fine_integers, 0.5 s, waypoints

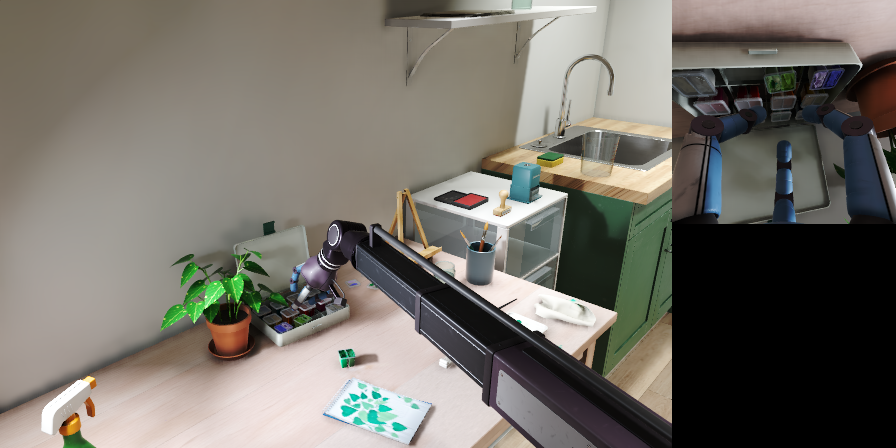R 977 -244 89, 58 9 -81, 44 80 40, 45, tips 0 -30 147, 27 16 147, -27 15 146. Camera -3 564 803, 67 -64 -38, -70 -72 -2
97705,-24439,8862,7596,24431,3687,4514,0,-3025,14657,2658,1555,14693,-2651,1543,14648

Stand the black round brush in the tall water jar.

97702,-24443,8866,7597,24431,3684,14210,0,-8079,14688,7090,4130,14625,-7100,4130,14658
